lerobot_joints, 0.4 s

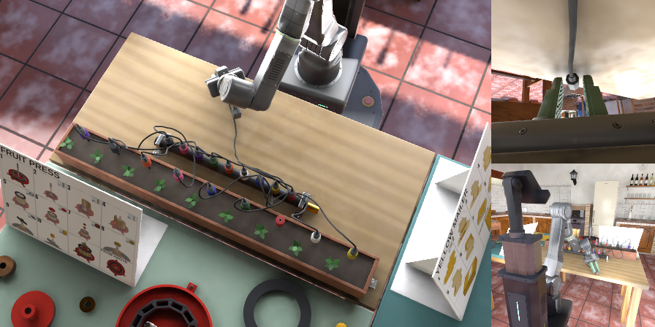R joints 15 24 109 -38 78 -40, 305 -257 18, -51 -49 -70, 70 -72 0, 24. Torso joints 216. Base. Camera 1107 189 1519, -34 -16 -92, -36 93 -3
{"j1.pos": 14.8, "j2.pos": 24.0, "j3.pos": 109.4, "j4.pos": -38.4, "j5.pos": 77.6, "j6.pos": -39.8, "grip.pos": 22, "t1.pos": 216.5, "forward.pos": 0.0, "left.pos": 0.0, "turn_left.pos": 0.0}

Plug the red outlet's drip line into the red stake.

{"j1.pos": 14.8, "j2.pos": 24.2, "j3.pos": 109.4, "j4.pos": -38.4, "j5.pos": 77.4, "j6.pos": -39.7, "grip.pos": 0, "t1.pos": 216.5, "forward.pos": 0.0, "left.pos": 0.0, "turn_left.pos": 0.0}
